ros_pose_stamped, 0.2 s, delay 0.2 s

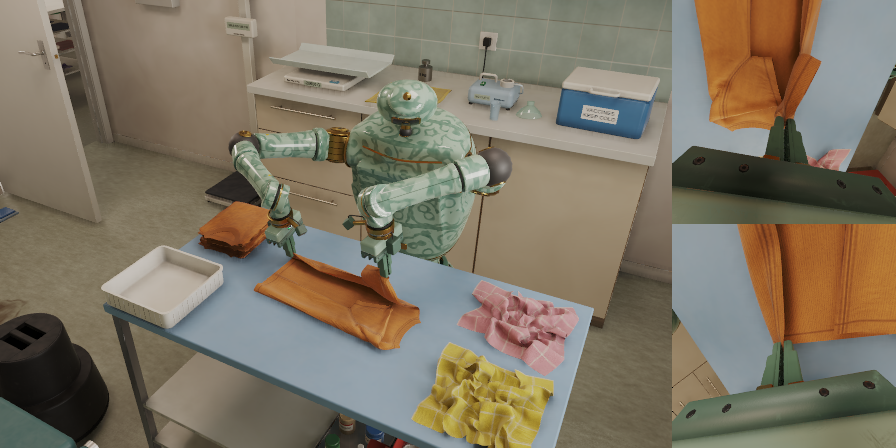R 499 -195 44, -22 2 -97, 97 -7 -22, 3. L 559 133 126, -12 8 -99, -97 19 13, 3. Base. Camera 1655 619 1001, -74 -42 -52, -49 87 -2
right_pose: {position: {x: 0.4989, y: -0.1954, z: 0.0444}, orientation: {x: -0.728, y: -0.676, z: 0.074, w: 0.084}}
right_gripper: {position: 0.0027}
left_pose: {position: {x: 0.5587, y: 0.1327, z: 0.1260}, orientation: {x: 0.633, y: -0.771, z: -0.068, w: 0.021}}
left_gripper: {position: 0.0035}
base: {forward: 0.0000, left: 0.0000, turn_left: 0.000}

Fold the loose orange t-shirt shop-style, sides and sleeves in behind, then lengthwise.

right_pose: {position: {x: 0.5099, y: -0.1961, z: 0.0420}, orientation: {x: -0.725, y: -0.673, z: 0.092, w: 0.109}}
right_gripper: {position: 0.0040}
left_pose: {position: {x: 0.5947, y: 0.1297, z: 0.1113}, orientation: {x: 0.588, y: -0.804, z: -0.080, w: 0.026}}
left_gripper: {position: 0.0032}
base: {forward: 0.0002, left: 0.0000, turn_left: 0.000}
